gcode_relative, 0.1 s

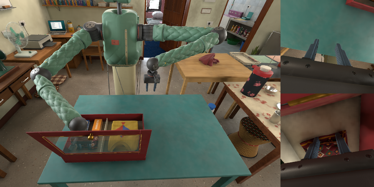R 877 -199 24, 5 -6 -100, 0 -100 6, 44. L 538 237 214, 0 0 -100, 0 -100 0, 45. Base. Camera 1319 103 813, -77 6 -63, 5 100 3

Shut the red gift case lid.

T1 G91 G1 X2.2 Y-0.2 Z0.5 A0.3 B-1.0 C0.0 S43.6
